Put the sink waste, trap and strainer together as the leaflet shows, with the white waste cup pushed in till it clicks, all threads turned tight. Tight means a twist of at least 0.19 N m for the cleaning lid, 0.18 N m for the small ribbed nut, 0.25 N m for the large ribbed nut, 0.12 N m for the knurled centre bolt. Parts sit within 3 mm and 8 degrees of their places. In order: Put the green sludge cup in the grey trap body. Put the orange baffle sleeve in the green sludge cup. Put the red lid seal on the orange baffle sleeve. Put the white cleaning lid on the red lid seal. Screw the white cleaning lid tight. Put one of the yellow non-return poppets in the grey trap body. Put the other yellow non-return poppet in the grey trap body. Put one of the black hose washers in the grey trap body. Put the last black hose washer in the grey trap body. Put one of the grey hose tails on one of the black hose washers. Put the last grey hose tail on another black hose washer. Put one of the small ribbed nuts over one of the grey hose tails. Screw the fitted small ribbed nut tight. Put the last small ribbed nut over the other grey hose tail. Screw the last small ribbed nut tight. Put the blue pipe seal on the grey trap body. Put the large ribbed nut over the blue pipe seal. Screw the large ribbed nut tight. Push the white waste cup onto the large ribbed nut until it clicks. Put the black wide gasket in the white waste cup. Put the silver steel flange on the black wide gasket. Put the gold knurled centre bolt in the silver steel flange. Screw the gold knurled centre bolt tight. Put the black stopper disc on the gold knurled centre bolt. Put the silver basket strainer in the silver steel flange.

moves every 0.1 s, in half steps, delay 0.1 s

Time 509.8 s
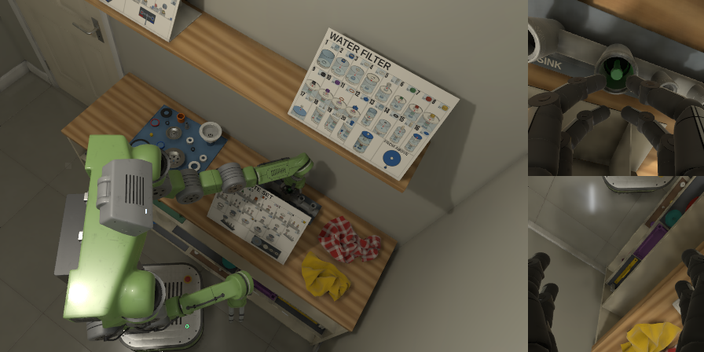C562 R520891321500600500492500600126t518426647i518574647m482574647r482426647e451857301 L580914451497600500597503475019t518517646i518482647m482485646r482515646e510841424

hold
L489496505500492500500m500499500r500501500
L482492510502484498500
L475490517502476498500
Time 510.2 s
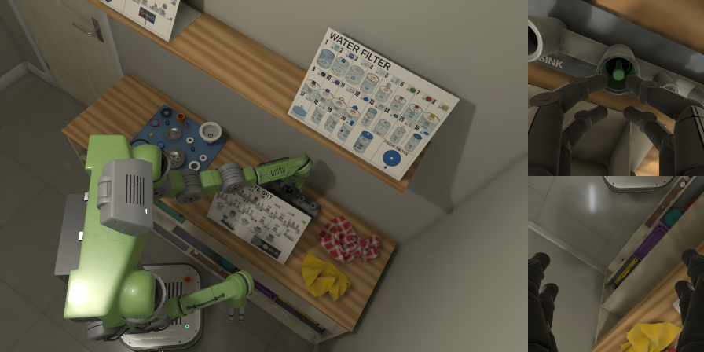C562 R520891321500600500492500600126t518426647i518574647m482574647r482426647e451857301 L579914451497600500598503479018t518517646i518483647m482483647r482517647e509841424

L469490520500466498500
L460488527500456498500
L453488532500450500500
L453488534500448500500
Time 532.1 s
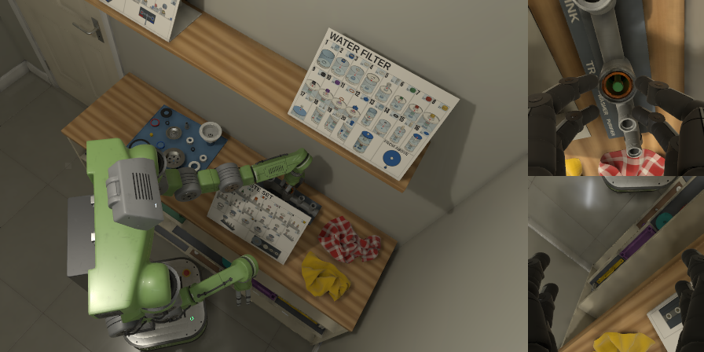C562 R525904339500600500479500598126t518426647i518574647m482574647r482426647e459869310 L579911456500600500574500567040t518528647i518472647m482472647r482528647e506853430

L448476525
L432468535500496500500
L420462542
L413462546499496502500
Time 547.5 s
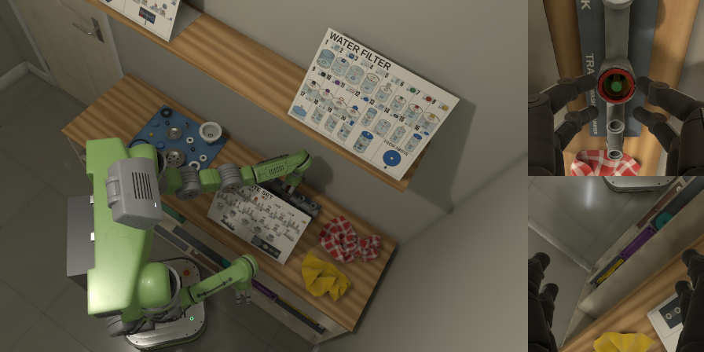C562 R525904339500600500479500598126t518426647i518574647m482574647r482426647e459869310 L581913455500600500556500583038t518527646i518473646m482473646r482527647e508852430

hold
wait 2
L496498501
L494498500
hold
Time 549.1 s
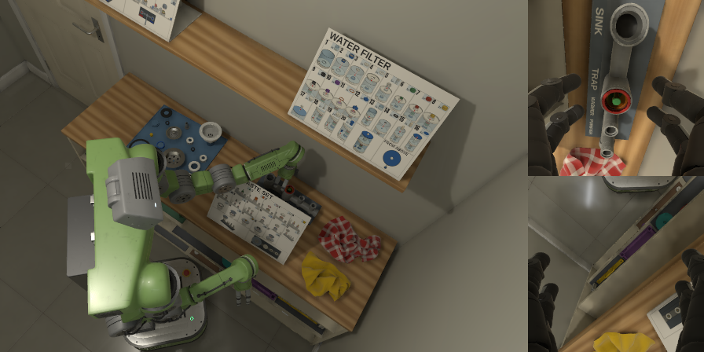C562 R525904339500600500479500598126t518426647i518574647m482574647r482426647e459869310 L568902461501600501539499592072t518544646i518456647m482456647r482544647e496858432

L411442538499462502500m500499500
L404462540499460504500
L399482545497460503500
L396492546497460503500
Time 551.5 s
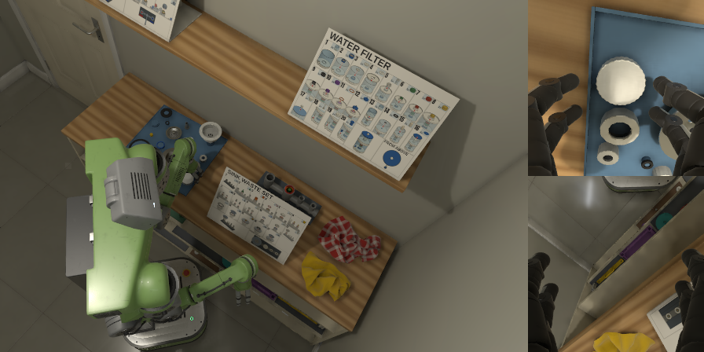C562 R525904338500600500479500598126t518426647i518574647m482574647r482426647e459869310 L460931471501600500407501536073t518544646i518455647m482455647r482545647e436890400

hold
hold
hold
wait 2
L502500501
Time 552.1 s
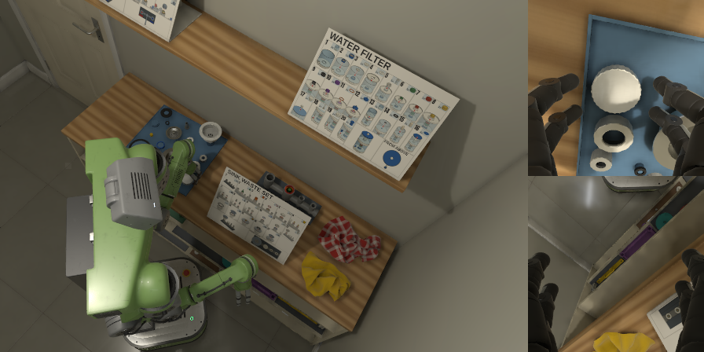C562 R525904339500600500479500598126t518426647i518574647m482574647r482426647e459869310 L459932470500600500406500535073t518544646i518455647m482455647r482545647e436890399

hold
hold
hold
L498510501t500494500i500505500m500505500r500495500
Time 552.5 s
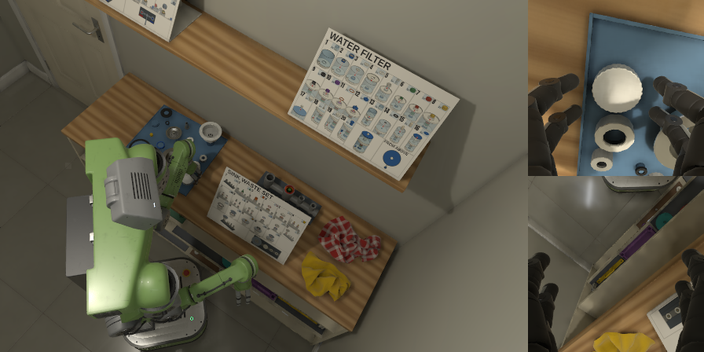C562 R525904339500600500479500598126t518426647i518574647m482574647r482426647e459869310 L460932470500600500406500535073t518544646i518455647m482455647r482545647e436890400

L498520501t500489500i500511500m500511500r500489500
L498522501t500488500i500511500m500512500r500488500
L499518502t500489500i500512500m500512500r500488500
L500512500t500497500i500504499m500504499r500496499
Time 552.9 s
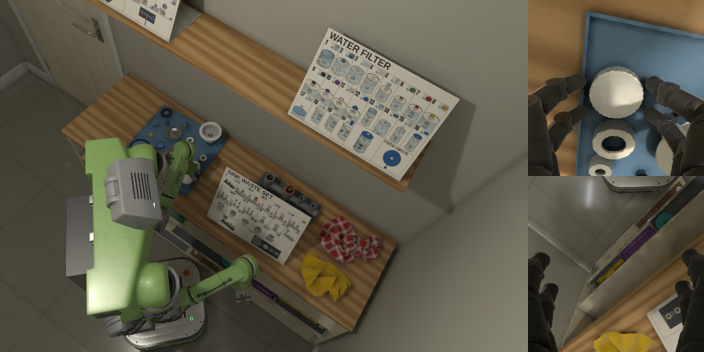C562 R525904339500600500479500598126t518426647i518574647m482574647r482426647e459869310 L460936471500600500406500535056t518535647i518463647m482463647r482537647e436891400

L499506498t500491498i500513497m500512497r500487497
Lt500485496i500521494m500520494r500480494
Lt500481495i500525493m500525493r500475493
Lt500483495r500477493
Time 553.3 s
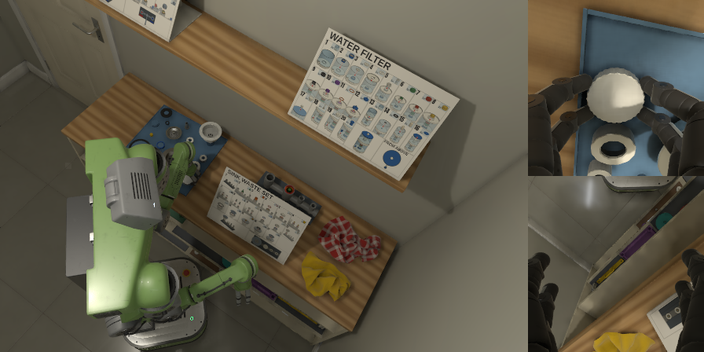C562 R525904339500600500479500598126t518426647i518574647m482574647r482426647e459869310 L460938471500600500406500535044t518530646i518470646m482470646r482530646e436891399

hold
L500498500
L500492500
L502482501
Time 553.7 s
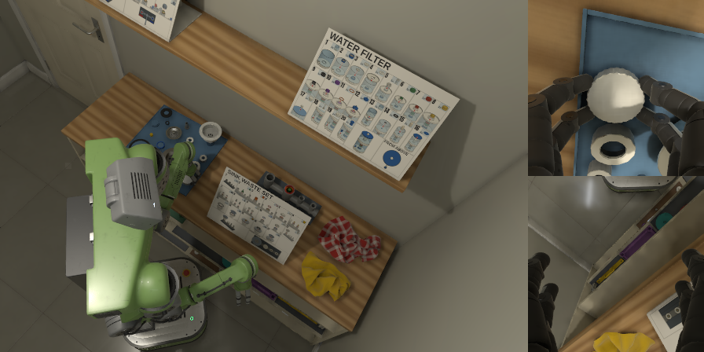C562 R525904339500600500479500598126t518426647i518574647m482574647r482426647e459869310 L460937471500600500406500535043t519529646i518470646m482471646r482530646e436891399

L509468507
L519456514500498500500
L538450527
L556448538500498500500
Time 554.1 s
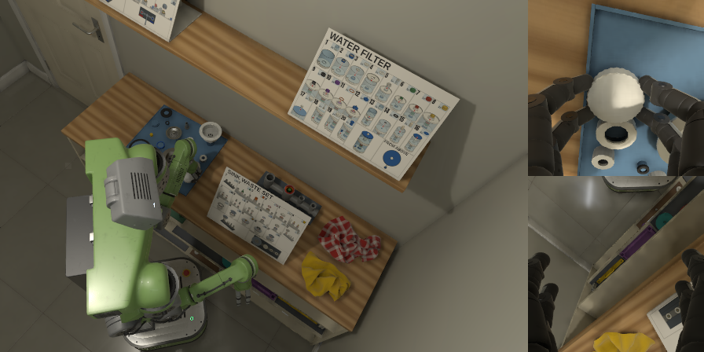C562 R525904339500600500479500598126t518426647i518574647m482574647r482426647e459869310 L463930473500600500406500534043t519529646i518470646m482471646r482530646e438889405

L569442542500498500500
L578436540500496500500
L581432537501496498500
L580430534
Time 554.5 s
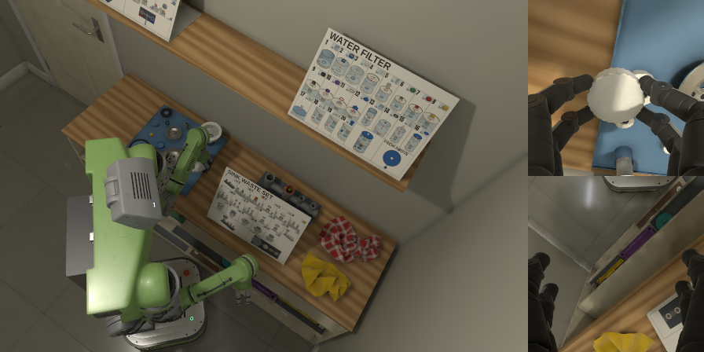C562 R525904339500600500479500598126t518426647i518574647m482574647r482426647e459869310 L478918482499600500405499532043t519529646i518470646m482471646r482530646e446881420

L580430526501496498500
L582430518
L585430509501496498500
L587432499501496498500
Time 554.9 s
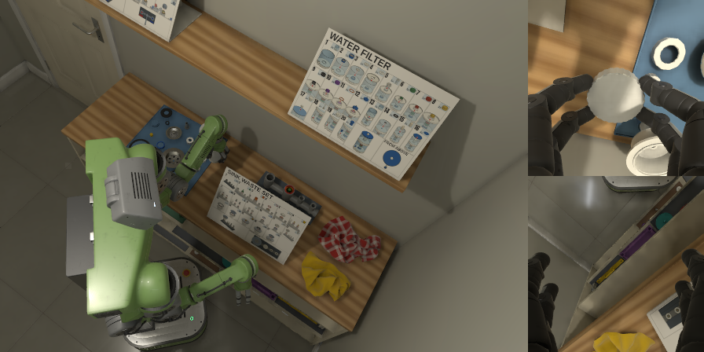C562 R525904339500600500479500598126t518426647i518574647m482574647r482426647e459869310 L494905487499600500405499530043t519529646i518470646m482471646r482530646e453870428

L591442486501496498500
L594452474
L595470464501496498500
L599486457
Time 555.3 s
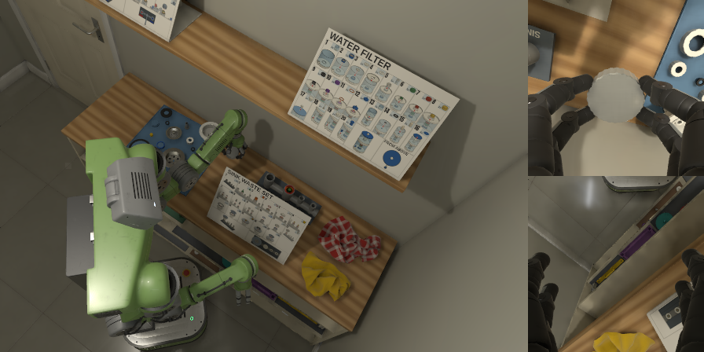C562 R525904339500600500479500598126t518426647i518574647m482574647r482426647e459869310 L516892484499600500404499527043t519529646i518470646m482471646r482530646e467856433

L600498453501496498500
L600502453
L598504452501496498500
L598506452
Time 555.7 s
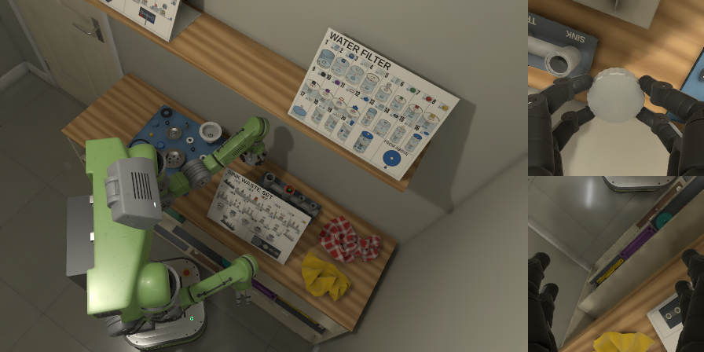C562 R525904339500600500479500598126t518426647i518574647m482574647r482426647e459869310 L538891474499600500403499524043t519529646i518470646m482471646r482530646e481856434

L598514454501496496500
L595522456501496496500
L589538456
L581554460501496496500
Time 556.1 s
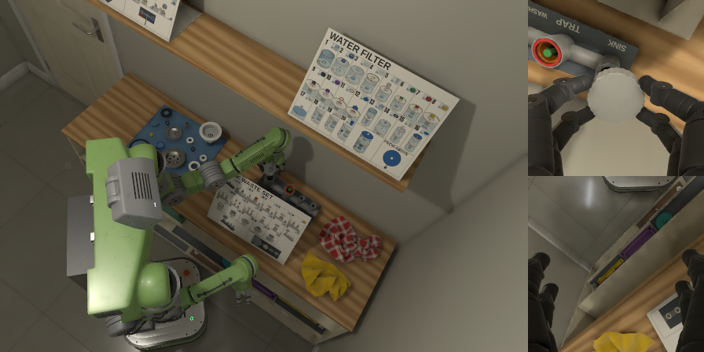C562 R525904339500600500479500598126t518426647i518574647m482574647r482426647e459869310 L557894466499600500402499521043t519529646i518470646m482471646r482530646e492858433

L575560462
L569556467499496496500
L557546474
L543538479501498496500i501523493m501522494r501478494
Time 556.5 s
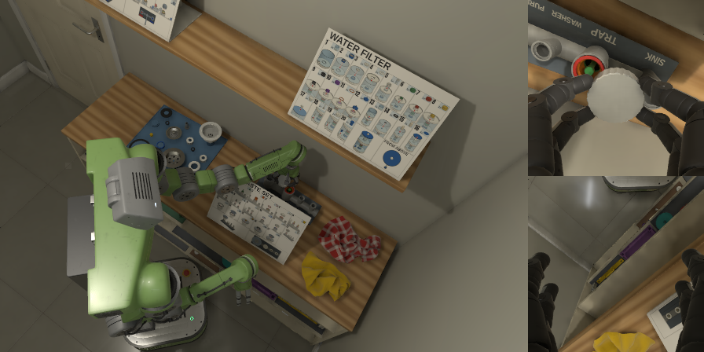C562 R525904339500600500479500598126t518426647i518574647m482574647r482426647e459869310 L576907457499600500402499519043t519529646i518470646m482471646r482530646e506857431

L525530486
L512522493
L502512499
hold
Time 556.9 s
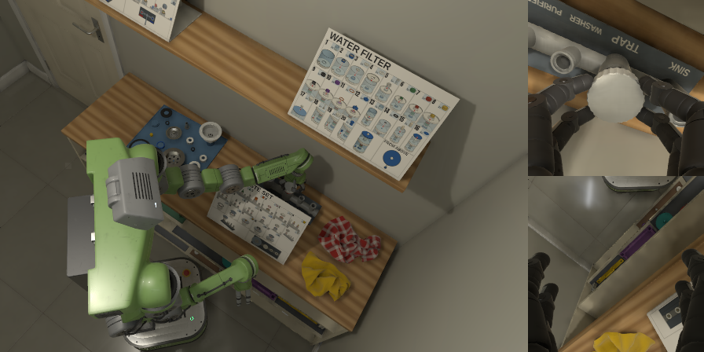C562 R525904339500600500479500598126t518426647i518574647m482574647r482426647e459869310 L581913455499600500402499518043t519529646i518470646m482471646r482529646e508855430

hold
hold
Lt499483495i501523493m501522494r501478494
Li501523493m501522494r501478494
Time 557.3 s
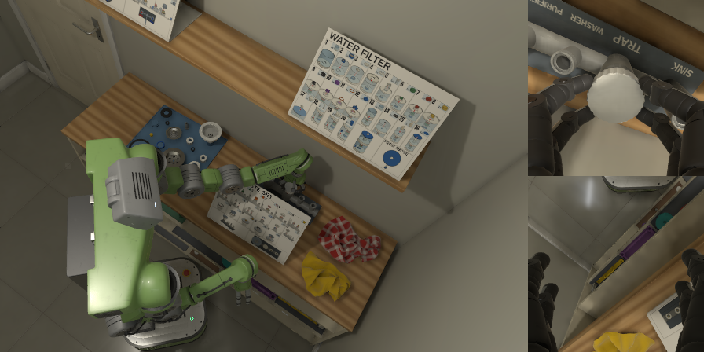C562 R525904339500600500479500598126t518426647i518574647m482574647r482426647e459869310 L581913455500600500402500518043t518529646i518470646m482470646r482529646e508856430

L496498499i501523493m501523494r501478494
Li501523493m501523494r501478494
L496498499i501523493m501523494r501478494
Li501523493m501523493r501478494
Li501523493m501523493r501478494
Li501523493m501523493r501478494
R498494499 L496500499i501523493m501523493r501478493
R498486499e502484501 Li501523493m501523493r501478493e502486501
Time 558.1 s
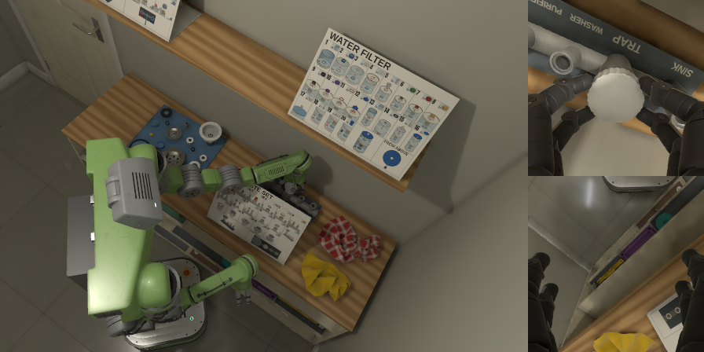C562 R525904339500600500479500598126t518426647i518574647m482574647r482426647e459869310 L581913455500600500402500518043t518529646i518470646m482470646r482529646e508856430

R498478499e502476501 Li502523493m502523493r502478493e502476501
R499470498e502470501 Li502523493m502523493r502478494e502470501
R499466498e504468501 Li502523493m502523493r502478494e502468501
R498462499e504464501 Li502523493m502523493r502478494e502462501
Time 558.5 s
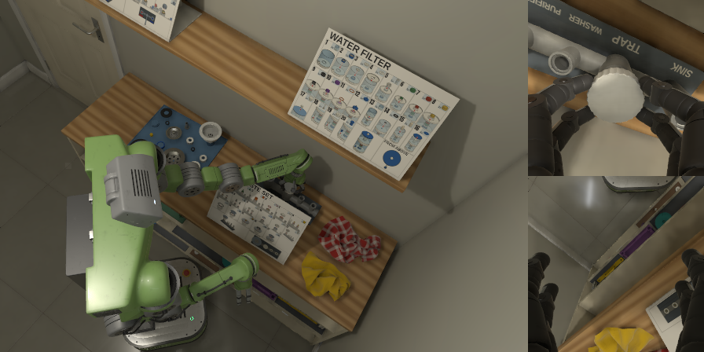C562 R525898338500600500479500598126t518426647i518574647m482574647r482426647e459864310 L581913455500600500402500518043t518529646i518470646m482470646r482529646e508852430

R498462499e504464501 Li502523493m502523493r502478493e502462501
R498466499e502466501 Li502523493m502523493r502478493e504464501
R498472499e502472501 L499496498i502523493m502523493r502478493e504468501
R496478499e502480501 Li502523493m502523493r502478493e504476501
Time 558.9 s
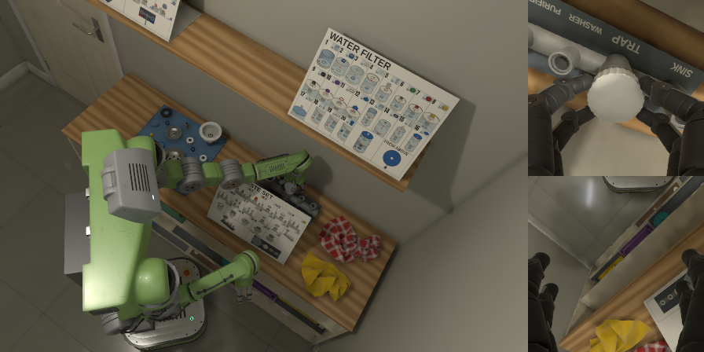C562 R525890339500600500479500598126t518426647i518574647m482574647r482426647e459855310 L581913455500600500402500518043t518529646i518470646m482470646r482529646e508843430

R496486499e504488501 L496496499i502523493m502523493r502478493e502486501
L496496499i502523493m502523493r502478493
Li502523493m502523493r502478494
Li502523493m502523493r502478494
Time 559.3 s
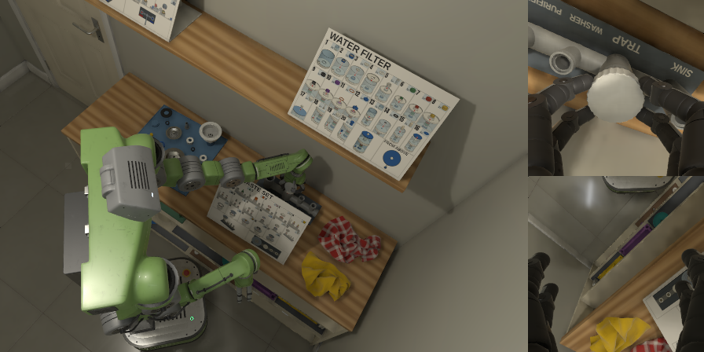C562 R525889339500600500479500598126t518426647i518574647m482574647r482426647e459854310 L581913455500600500402500518043t518529646i518470646m482470646r482529646e508842430

Li502523493m502523493r502478493
R499500498 Li502523493m502523493r502478493
L498500499i502523493m502523493r502478493
L498504499i502523493m502523493r502478493
R498498499 L497508497i502523493m502523493r502478494
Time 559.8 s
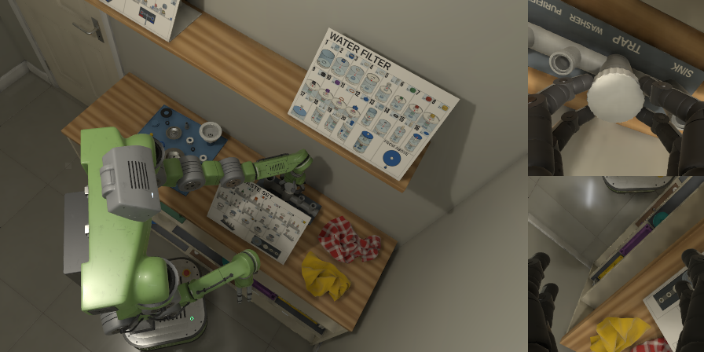C562 R525889338500600500479500598126t518426647i518574647m482574647r482426647e459854310 L581914455500600500402500518043t518529646i518470646m482470646r482529646e508841430

L497514497i502523493m502523493r502478494
L496518499i502523493m502523493r502478494
L498514499i502523493m502523493r502478493
L498508499500506500500i502523493m502523493r502478493
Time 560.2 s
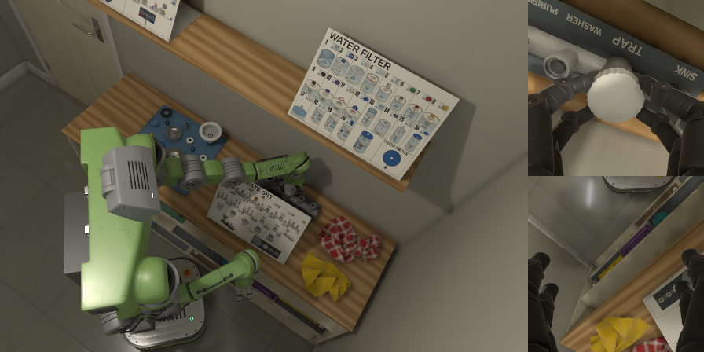C562 R525889339500600500479500598126t518426647i518574647m482574647r482426647e459854310 L581918455500600500402500518043t518529646i518470646m482470646r482529646e509840430

L498502499498518499500i502523493m502523493r502478494
L496500499500536500500i502523494m502522494r502478494
L496500499500560500500i502523494m502522494r502478494
L499500498500580500500i502523494m502523494r502478494
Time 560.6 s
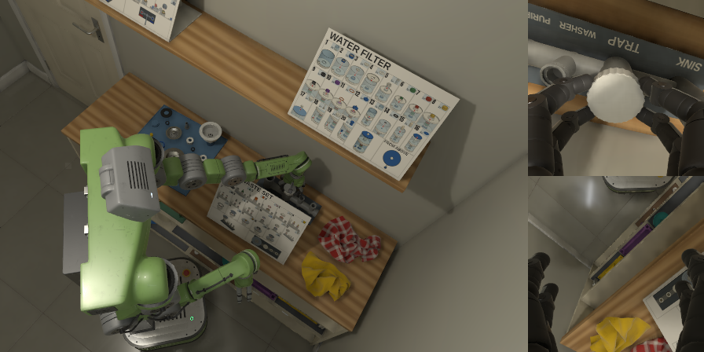C562 R525889339500600500479500598126t518426647i518574647m482574647r482426647e459854310 L581918455500600500410500543043t518529646i518470646m482471646r482529646e509839431

L496500499500596500500i502523494m502522494r502478494
L496500499500608500500i502523494m502522494r502478494
L498500499500612500500i502523493m502522493r502478493
L499500498500610500500i502523493m502523493r502478493
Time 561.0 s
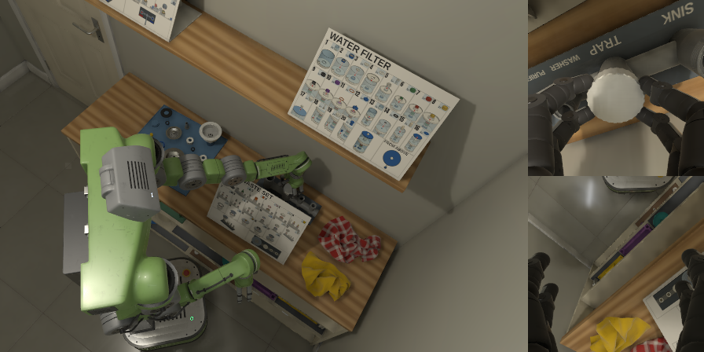C562 R525889339500600500479500598126t518426647i518574647m482574647r482426647e459854310 L581918455500600500464500593043t518529646i518470646m482471646r482529646e510838431

L497500497500610500500i502523493m502522493r502478494
L497500497500612500500i502523493m502522493r502478494
L497500497500610500500i502523493m502522493r502478494
L497500497500610500500i502523493m502522493r502478494
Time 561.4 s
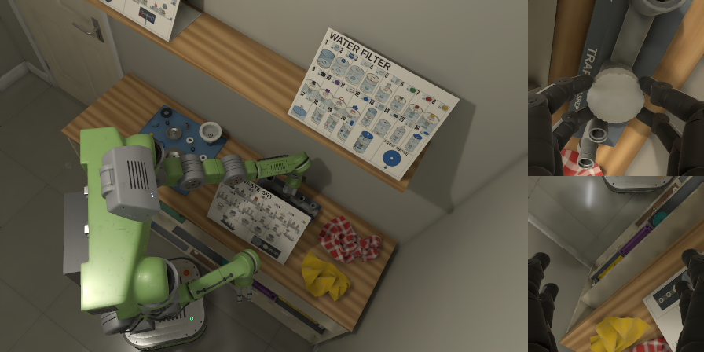C562 R525889339500600500479500598126t518426647i518574647m482574647r482426647e459854310 L581918455500600500534500594043t518529646i518470646m482471646r482529646e510837431

L497500497500610500500i502523493m502522493r502478494e500496500
L497500497500610500500i502523493m502522493r502478494
L497500497500610500500i502523493m502522493r502478494
L497500497500610500500t499483494i502523493m502523493r502478494e498498499
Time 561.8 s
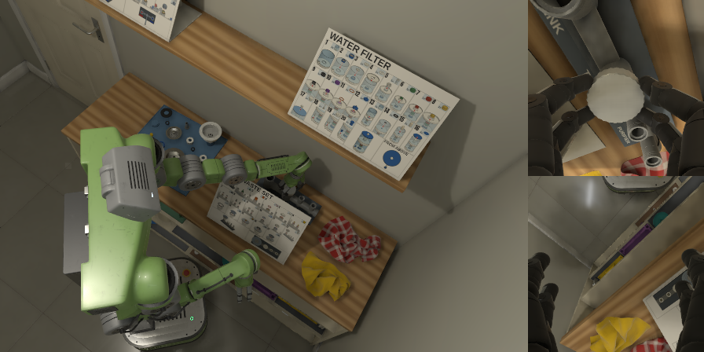C562 R525889339500600500479500598126t518426647i518574647m482574647r482426647e459854310 L581918455500600500595500531043t518529646i518470646m482471646r482529646e510836431

L497500497500610500500i502523493m502523493r502478494
L496500499500598500500i502523493m502523493r502478494
L496500499500570500500i502523493m502523493r502478494
L496500499500546500500i502523493m502523493r502478494
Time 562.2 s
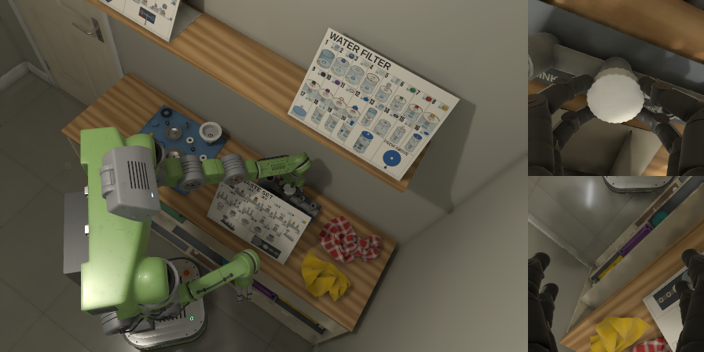C562 R525889339500600500479500598126t518426647i518574647m482574647r482426647e459854310 L581918455500600500593500464043t518529646i518470646m482471646r482529646e510836431

L497498497500536500500i502523493m502523493r502478494
L496498499500536500500i502523493m502523493r502478494
L496500499501536498500i502523493m502523493r502478494
L496500499501550498500i502523493m502523493r502478494
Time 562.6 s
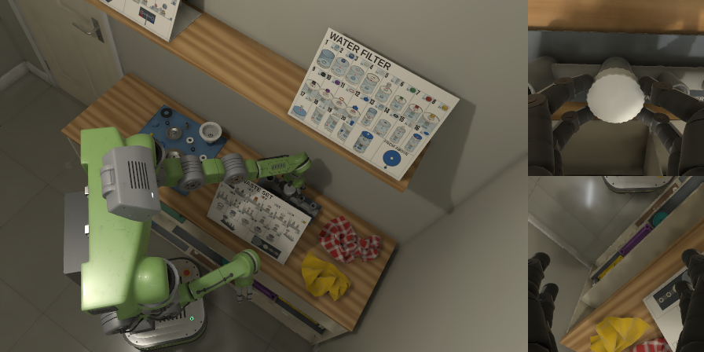C562 R525889339500600500479500598126t518426647i518574647m482574647r482426647e459854310 L581918455500600500580500440043t518529646i518470646m482471646r482529646e510835431

L496498499500578500500i502523493m502523493r503478494
L498500499500600500500i503523493m503523493r503478494e504488501
L498500499500608500500i503523493m503523493r503478494
L496498499500610500500i503523493m503523493r503478494e498502499
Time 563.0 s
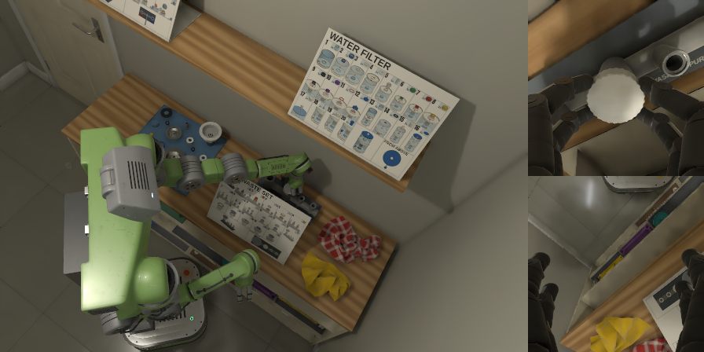C562 R525889339500600500479500598126t518426647i518574647m482574647r482426647e459854310 L581918455500600500526500403043t518529646i518470646m482471646r482529646e511833431

L496498499500612500500i503523493m503523493r503478494
L498500499500590500500i503523493m503523493r503478494
L496498499500546500500i503523493m503523493r503478494e500498500
L496498499500514500500i503523493m503523493r503478494
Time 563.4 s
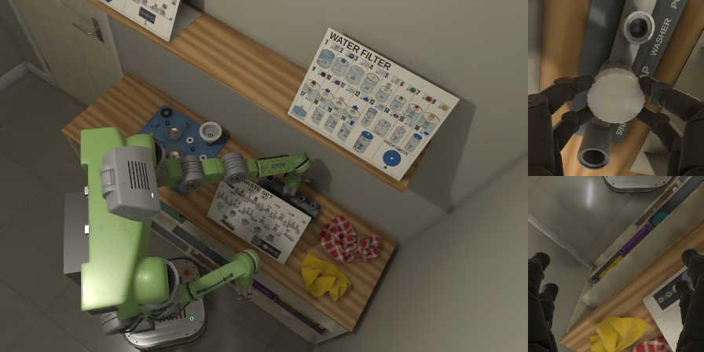C562 R525889339500600500479500598126t518426647i518574647m482574647r482426647e459854310 L581918455500600500465500406043t518529646i518470646m482471646r482529646e511834431

Li503523493m503523493r503478494
Li503523493m503523493r503478494
Lt500490497i501513497m501513497r502488497
L496498499501498498500t500499500i500501500m500501500r500499500
L496498499501492498500t500501500i500499500m500499500r500501500
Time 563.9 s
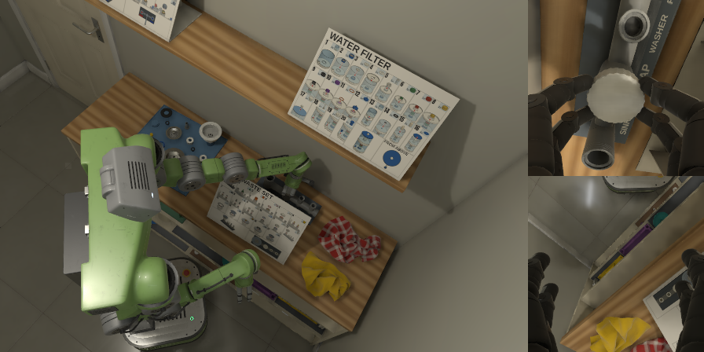C562 R525889339500600500479500598126t518426647i518574647m482574647r482426647e459854310 L581918455500600500464500407043t518529646i518470646m482470646r482530646e511834431

L497500497500482500500t500501500i500499500m500499500r500501500
L499500498500466500500t500502500i500499500m500498500r500502500
L498498499500444500500t500502500i500498500m500498500r500502500
L496498499500422500500t500504500i500496500m500497500r500504500
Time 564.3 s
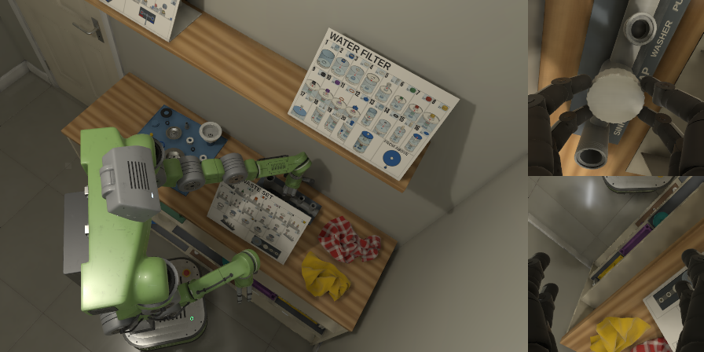C562 R525889339500600500479500598126t518426647i518574647m482574647r482426647e459854310 L581919455500600500483500401048t518532646i518468646m482467646r482532646e510835431

L496498499500404500500t500502500r500503500
L497496497501394498500
L497496497501392498500t500501500m500498500
L494498498500392500500r500501500
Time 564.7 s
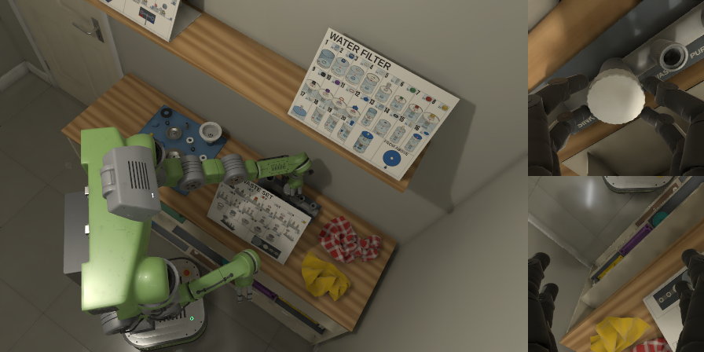C562 R525889339500600500479500598126t518426647i518574647m482574647r482426647e459854310 L581918455500600500552500415054t518534646i518464646m482465646r482535646e509838431

L496498499500390500500t500502500
L498498499500390500500t500501500
L496498499500390500500t500501500
L496496499500392500500t500501500
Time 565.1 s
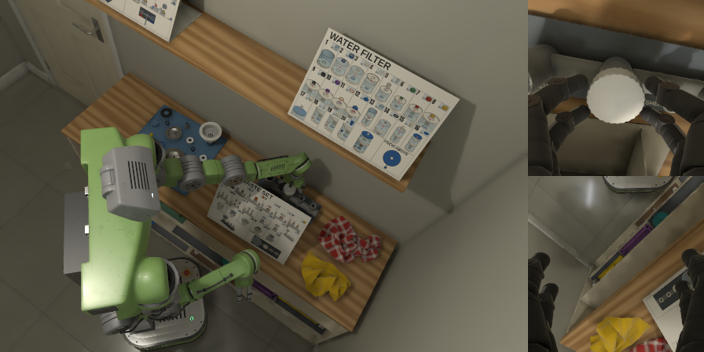C562 R525889339500600500479500598126t518426647i518574647m482574647r482426647e459854310 L581918455500600500598500478056t518536646i518464646m482464646r482536646e510838431

L496498499500392500500t500501501
L496496499500392500500t500500501
L497496497500390500500
L495498496502390501500
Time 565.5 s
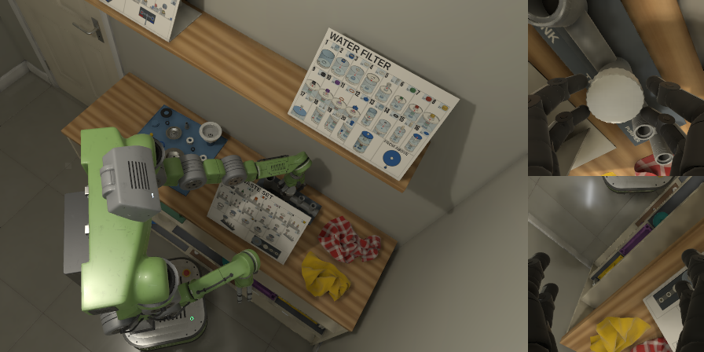C562 R525889339500600500479500598126t518426647i518574647m482574647r482426647e459854310 L581918455500600500589500547057t518537646i518464646m482464646r482536646e510839431

L496498499502392501500
L496498499500392500500
L496498499501392498500
L496496499501390498500
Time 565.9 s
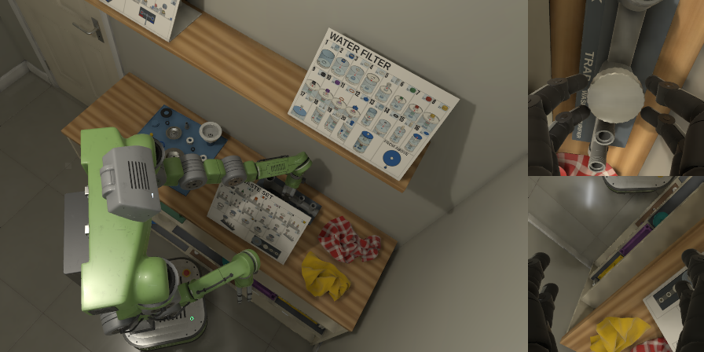C562 R525889339500600500479500598126t518426647i518574647m482574647r482426647e459854310 L581918455500600500518500598056t518536647i518464646m482464646r482536646e509840431

L497498497500390500500e502486501
L497498497500392500500
L497496497500392500500
L496498499500390500500
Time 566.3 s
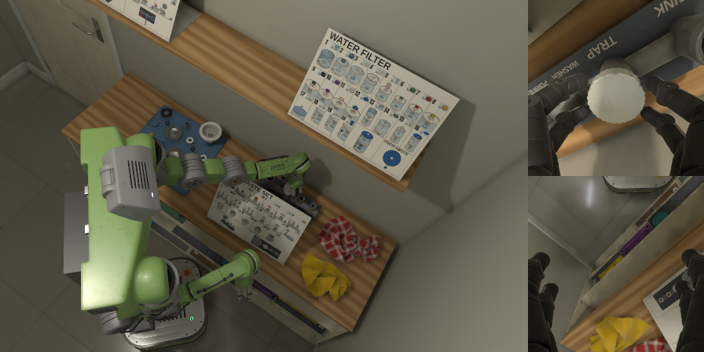C562 R525889339500600500479500598126t518426647i518574647m482574647r482426647e459854310 L581918455500600500441500581056t518536647i518464646m482464646r482536646e510839431

L496498499501390498500
L494498498501392498500
L496498499500392500500
L498496499500390500500
